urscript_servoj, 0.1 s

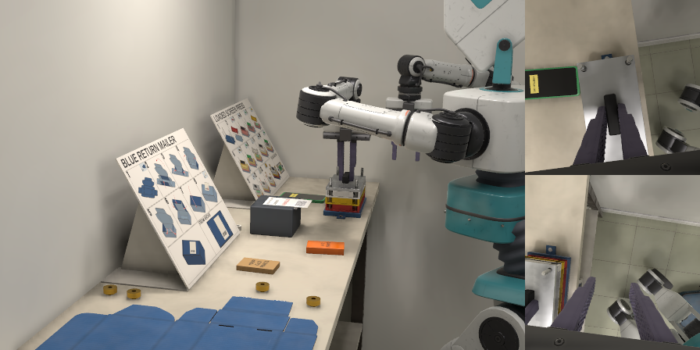R joints 103 32 -84 103 -76 99 -52, 421 -110 148, 0 0 -100, -82 -58 0, 54. L joints 99 26 -92 92 96 -81 11, 504 50 97, 11 -16 -98, -82 -58 0, 18. Torso joints 267. Base. Camera -861 1591 561, 73 -65 -22, -66 -75 1
servoj([1.7914, 0.5562, -1.4725, 1.8051, -1.3338, 1.7303, -0.9107]) # right
rq_move(147) # right
servoj([1.7327, 0.4467, -1.6030, 1.5970, 1.6818, -1.4115, 0.2001]) # left
rq_move(220) # left
set_torso([0.267])
set_base([0.000, 0.000, 0.0000])

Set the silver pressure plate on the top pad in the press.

servoj([1.7326, 0.4467, -1.6039, 1.5985, 1.6810, -1.4100, 0.2009]) # left
rq_move(190) # left
